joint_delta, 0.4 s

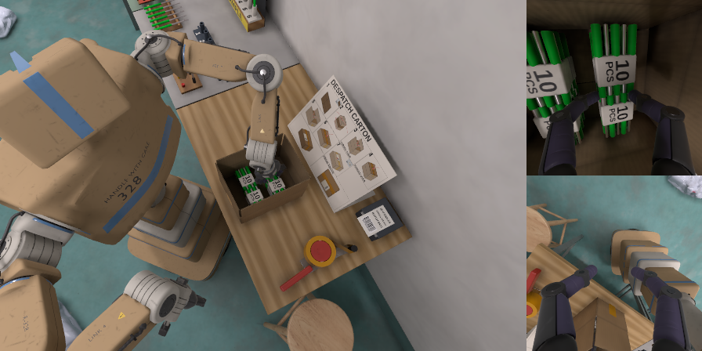R joints 121 36 -118 125 -69 20 -5, 309 -253 238, -9 0 -100, -100 0 9, 49, tips 0 -33 146, 0 32 147. L joints 96 13 -126 96 -62 -8 39, 404 213 81, 14 15 -98, 67 71 21, 40, tips 0 29 145, 0 -28 146. Torso joints 534. Base. Camera 473 -176 1133, -9 34 -94, 93 35 4

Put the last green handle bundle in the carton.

R499499499498500500499499t500501500i500499500 L488504514495487488494485t500483495i500525492 B500500500
